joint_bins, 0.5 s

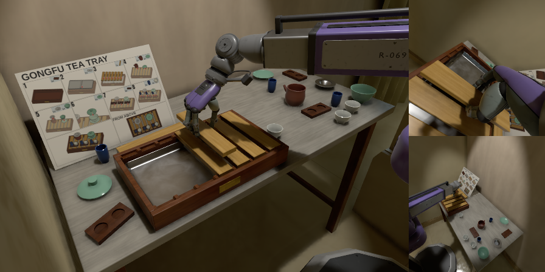R joints -20 82 86 35 -68 -72, 576 301 121, -1 -1 -100, 13 99 -1, 39, tips 15 18 122, 23 72 123, 7 72 123, -8 29 65, -17 31 57. Torso joints 683. Base. Camera 55 735 575, 62 -53 -58, -66 -75 -3

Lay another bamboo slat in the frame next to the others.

104 122 148 124 146 146 67 128 128 128 128 128 128 128 128 128 128 128 128 128 128 128 128 128 128 128
